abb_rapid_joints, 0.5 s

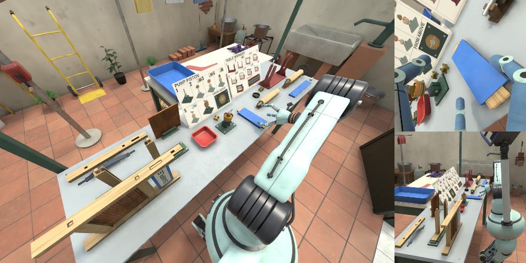R joints 87 59 85 80 72 38, 216 -572 906, 88 0 -47, -47 0 -88, 106, tips 0 -61 147, 53 30 147, -52 30 147. Torso joints 277. Base. Head -41 52. Camera 29 161 1520, 47 -40 -79, -65 -76 0
MoveAbsJ [86.8,58.9,85.1,80.2,72.2,38.1], vmax, fine, tool0;
g_MoveTo 105.7;
Set_thumb [0.0,-60.9,146.8];
Set_index [52.8,30.5,146.6];
Set_middle [-52.5,30.3,146.7];
Set_torso [277.1];
Set_base [0.0,0.0,0.0];
Set_head [-40.9,51.9];

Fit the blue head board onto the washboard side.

MoveAbsJ [85.3,60.3,85.0,81.7,71.2,36.8], vmax, fine, tool0;
g_MoveTo 105.9;
Set_thumb [0.0,-60.9,146.7];
Set_index [53.5,30.4,146.2];
Set_middle [-53.5,30.9,146.4];
Set_base [-0.1,-0.1,0.0];
